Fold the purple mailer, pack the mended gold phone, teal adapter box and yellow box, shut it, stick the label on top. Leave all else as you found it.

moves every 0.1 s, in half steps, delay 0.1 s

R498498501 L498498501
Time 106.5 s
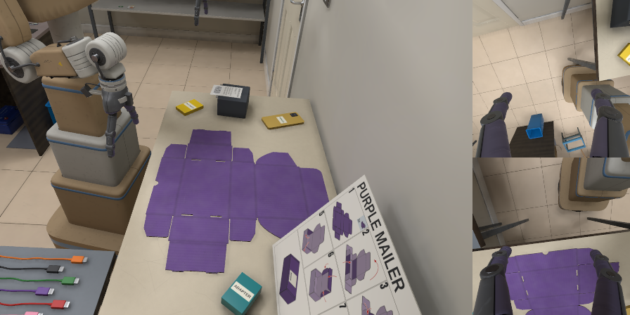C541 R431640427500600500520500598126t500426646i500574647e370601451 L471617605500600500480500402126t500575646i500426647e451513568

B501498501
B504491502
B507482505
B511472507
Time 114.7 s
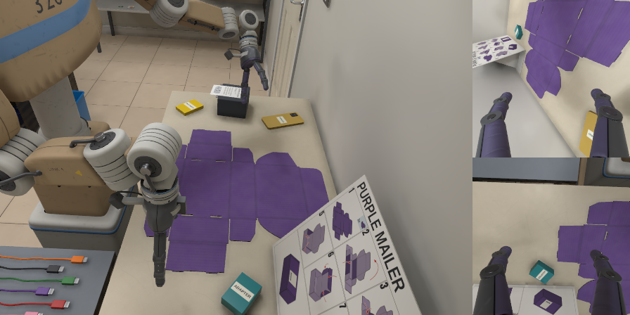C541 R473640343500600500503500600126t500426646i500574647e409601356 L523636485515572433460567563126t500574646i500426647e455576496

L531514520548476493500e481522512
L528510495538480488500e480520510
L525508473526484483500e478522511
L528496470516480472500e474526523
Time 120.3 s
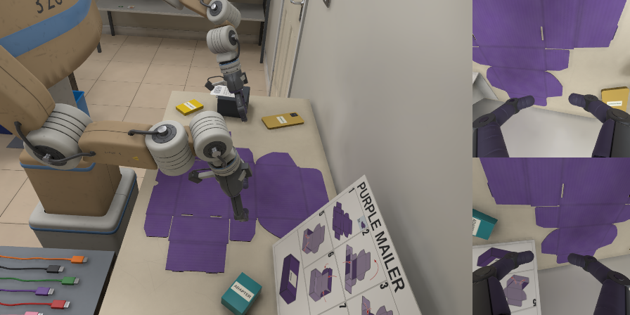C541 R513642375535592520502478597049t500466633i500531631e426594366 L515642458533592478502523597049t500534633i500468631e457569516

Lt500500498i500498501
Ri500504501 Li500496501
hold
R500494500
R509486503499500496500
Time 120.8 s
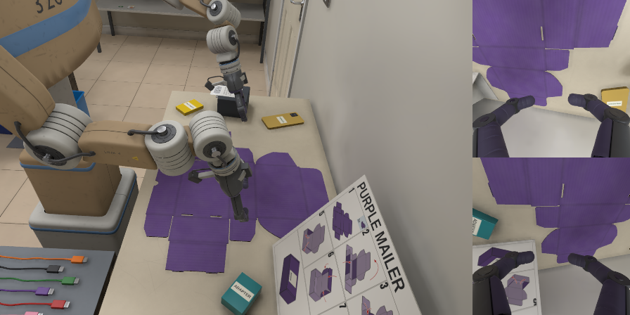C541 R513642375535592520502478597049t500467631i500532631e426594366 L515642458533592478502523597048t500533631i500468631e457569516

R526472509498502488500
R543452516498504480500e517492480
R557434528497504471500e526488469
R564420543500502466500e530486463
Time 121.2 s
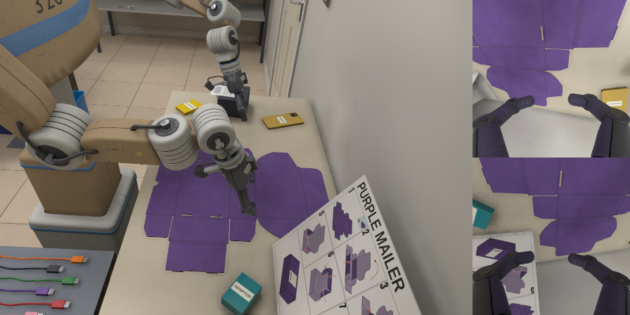C541 R519637377542589519502479598049t500467631i500533631e427594365 L515642458533592478502523597049t500533631i500468631e457569516

R562412562503498463500e535482459
R550416579508492464500e537478457
R534426588511486467500e543470451
R515448588511480476500e548460447
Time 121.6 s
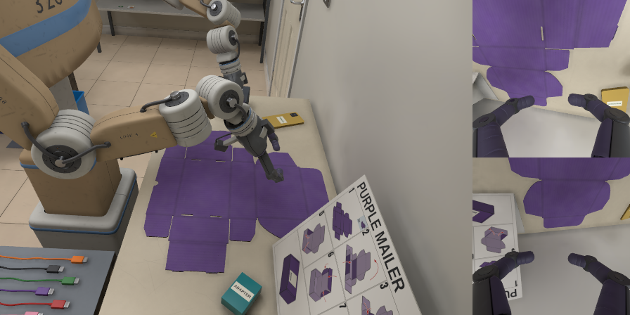C541 R532620389562576520496478597049t500467631i500533631e434590357 L515642458533592478502523597049t500533631i500468631e457569516

R497478576508478487500e552450444
R481508554506478500500e551444442
R467536521504482511500e545442444
R457558489500488521500e537442444
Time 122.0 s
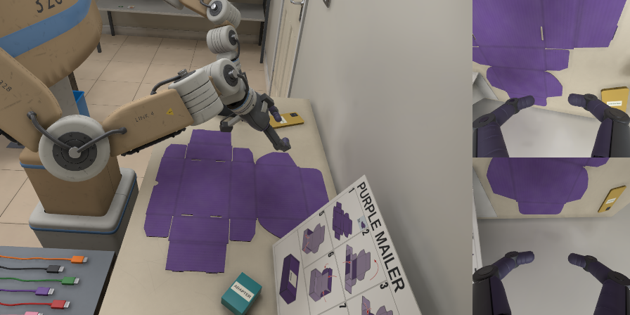C541 R533615405566568532481474595049t500467631i500533631e443581345 L515642458533592478502523597049t500533631i500468631e457569516

R450570455498496528500e531440446
R448576428496504533500e526442450
R450572409492510536500e522446455
R452560402490514535500e516452464
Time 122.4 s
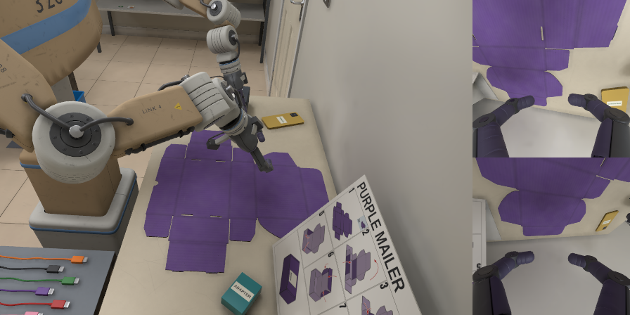C541 R523629398552579533483472594049t500467631i500533631e449570333 L515642458533592478502523597049t500533631i500468631e457569516

R458548406491516530500e512458471
R464536419491516524500e508466479
R476522443495512516500e505480490
R485508467497506509500e505488496
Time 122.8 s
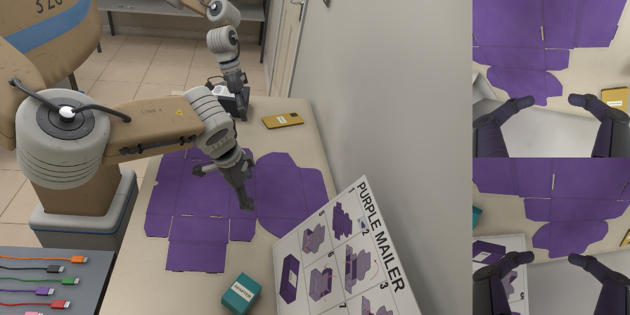C541 R515641379538590523499476597049t500467631i500533631e451562325 L515642458533592478502523597049t500533631i500468631e457569516

hold
R496498499
hold
hold
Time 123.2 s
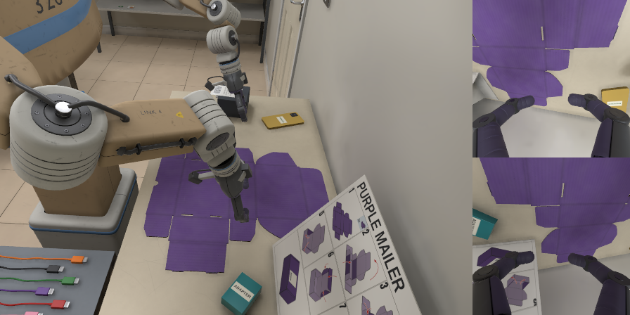C541 R513642375535591521502477597049t500467631i500533631e451561324 L515642458533592478502523597049t500533631i500468631e457570516

hold
hold
R497496503
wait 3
L496498501
R498508501e498520507 L496508501e502510493
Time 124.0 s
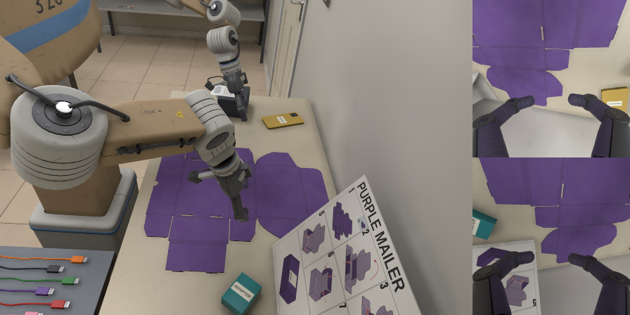C541 R513642375535591521502477597049t500467631i500533631e451561324 L515642458533592478502523597049t500533631i500468631e457570516

R498524501e494544508 L498524501e500530492
R496540499e492560509 L498540501e497548490
R496550501e493566511 L498550501e495556491
R496550501e495562510 L498550501e495554491
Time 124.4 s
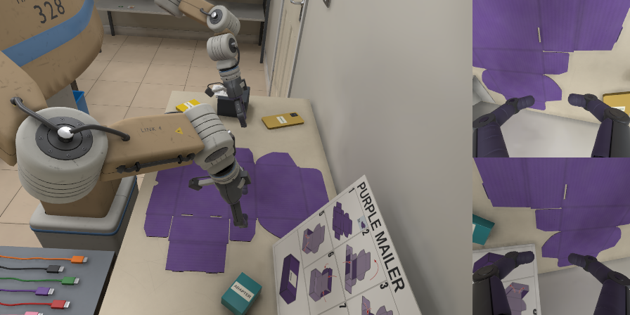C541 R513649375535592520502477597049t500467631i500533631e449568325 L515649458533592478502523597049t500533631i500468631e456575515

R498540501e499554509 L496542501e498548492
R497534499e500548506 L496534501e500544494
R496536501e500548506 L497534499e500544494
R498538501e499552509 L497538499e500546494
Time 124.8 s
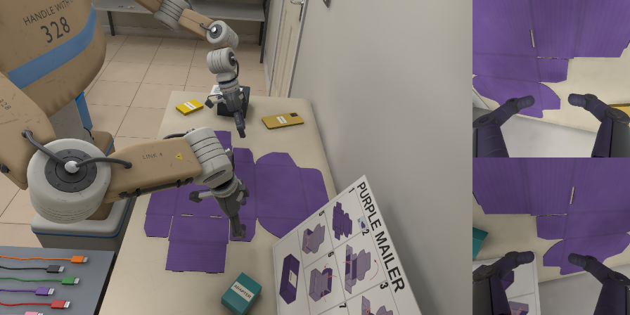C541 R513658375535592521502477597049t500467631i500533631e448580326 L515658458533592478502523597049t500533631i500468631e455586515

R498538501e499554509 L496538501e500548494
R498530501e500550506 L498528501e501546496
R498512501e500534506 L498512501e503528495
Le503510495
